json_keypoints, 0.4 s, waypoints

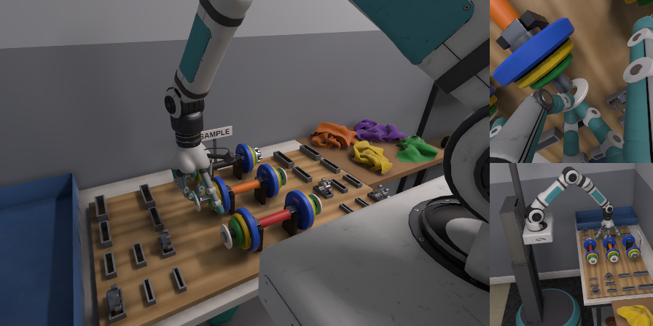R 592 156 114, 0 0 -100, -1 100 0, 1, tips 0 -7 145, 100 -32 140, 5 7 147, -6 7 147, -94 -30 144. Base. Camera -9 324 561, 76 -41 -50, -46 -89 1
{"arm": {"points": [592.5, 156.0, 233.8, 592.3, 145.8, 113.8, 592.1, 166.4, 113.8], "thumb": [0.0, -7.0, 144.8], "index": [99.8, -32.5, 140.1], "middle": [5.4, 7.1, 147.3], "ring": [-5.5, 7.1, 147.3], "little": [-93.8, -30.2, 143.6]}, "base": [0.0, 0.0, 0.000]}

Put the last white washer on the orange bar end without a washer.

{"arm": {"points": [592.2, 151.7, 232.2, 592.0, 128.2, 112.3, 591.7, 174.4, 112.2], "thumb": [0.0, 20.1, 122.0], "index": [100.4, -32.7, 139.7], "middle": [-12.3, -16.7, 123.9], "ring": [12.4, -18.2, 123.5], "little": [-93.7, -30.1, 143.7]}, "base": [0.0, -0.3, -0.001]}
